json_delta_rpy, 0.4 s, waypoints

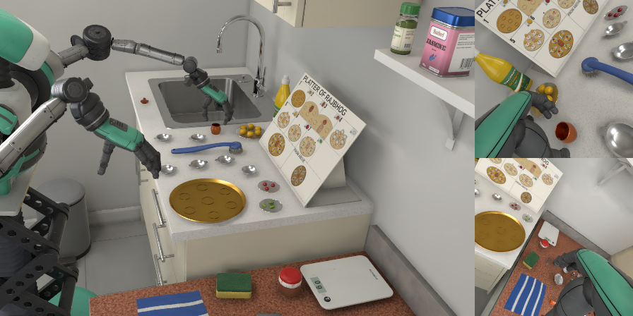R 382 -317 249, 0 0 -100, 100 0 0, 96, tips 15 -12 123, 21 106 124, 4 106 125, -13 107 122, -28 104 102. L 666 343 56, 0 1 -100, -94 33 1, 58, tips 15 -11 124, 24 -83 126, 6 -83 125, -10 -40 67, -21 -39 59. Base. Camera 447 -1250 813, 17 85 -50, 99 -16 6

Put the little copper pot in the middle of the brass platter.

{"right": {"position": {"x": 0.4, "y": 0.4, "z": 0.3}, "thumb": {"thumb_x": -0.1, "thumb_y": 0.1, "thumb_z": 0.0}}, "left": {"position": {"x": -1.4, "y": -3.5, "z": -26.4}, "rotation": {"roll": -0.3, "pitch": 0.2, "yaw": 0.1}, "grip": 0.48, "thumb": {"thumb_x": 0.1, "thumb_y": -6.3, "thumb_z": 0.0}, "index": {"index_x": 0.0, "index_y": 6.4, "index_z": 0.0}, "middle": {"middle_x": 0.0, "middle_y": 6.6, "middle_z": 0.0}, "ring": {"ring_x": 0.0, "ring_y": 0.0, "ring_z": 0.2}, "little": {"little_x": 0.3, "little_y": -0.3, "little_z": -0.1}}, "base": {"forward": 0.2, "left": 0.7, "turn_left": 0.0}}
